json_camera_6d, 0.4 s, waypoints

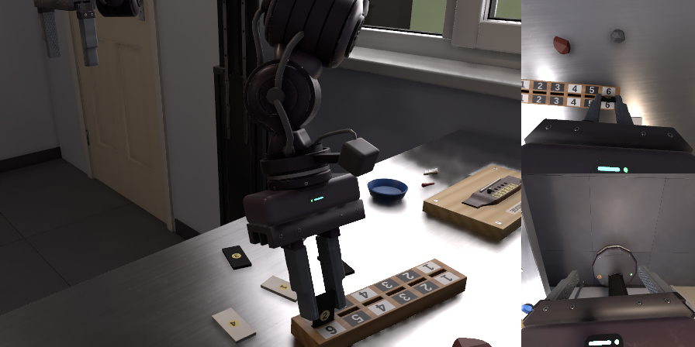R -314 -199 865, 1 92 38, -74 -25 62, 110. L 62 129 525, 19 98 10, -85 21 -48, 24. Camera 365, -1 -92 -38
{"right": {"position": [-0.314, -0.199, 0.865], "rotation": [-0.672, 0.290, -0.681, -0.740, -0.253, 0.623], "gripper": 0.110}, "left": {"position": [0.062, 0.129, 0.525], "rotation": [0.490, -0.009, -0.872, -0.851, 0.211, -0.480], "gripper": 0.024}}

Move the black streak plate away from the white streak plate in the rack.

{"right": {"position": [-0.314, -0.199, 0.865], "rotation": [-0.672, 0.289, -0.682, -0.740, -0.252, 0.623], "gripper": 0.110}, "left": {"position": [0.063, 0.110, 0.518], "rotation": [0.490, -0.011, -0.872, -0.851, 0.211, -0.481], "gripper": 0.013}}
